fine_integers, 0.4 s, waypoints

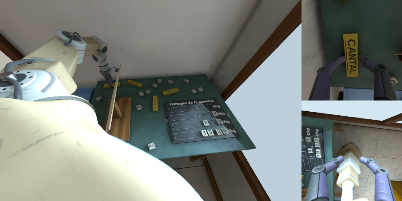R 334 -307 1127, 0 -2 -100, -65 -76 1, 40, tips 0 -29 146, 0 28 147. L 324 664 880, 0 0 -100, -62 -79 0, 29, tips 0 23 147, 0 -23 147. Base. Head 40 52. Camera 74 50 1432, 47 39 -79, 64 -77 0
33425,-30715,112676,29318,-10862,50,4024,0,-2863,14584,0,2821,14693,32402,66448,87966,-29673,10266,-45,2933,0,2263,14665,0,-2330,14729,0,0,0,6971,9120

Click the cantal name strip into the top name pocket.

33436,-30725,112703,29322,-10981,-68,3987,0,-2886,14590,0,2811,14699,32517,66364,89780,-29663,10243,-38,1043,0,-1070,12831,0,2348,11784,18,2,-15,6969,9120
